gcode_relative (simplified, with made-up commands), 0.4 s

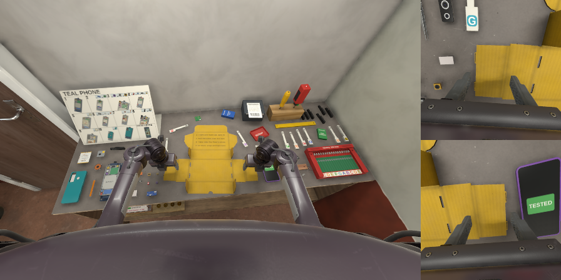R 454 -207 836, 7 6 -100, -1 -100 -6, 70. L 457 202 836, 6 -6 -100, -1 -100 6, 70. Base. Head 0 57. Camera 121 0 1612, 54 0 -84, 0 -100 0

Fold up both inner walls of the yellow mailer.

T1 G91 G1 X2.3 Y1.7 Z-19.0 A0.4 B2.7 C0.3 S69.9
T2 G91 G1 X0.9 Y-2.6 Z-18.8 A0.1 B2.6 C0.2 S69.6
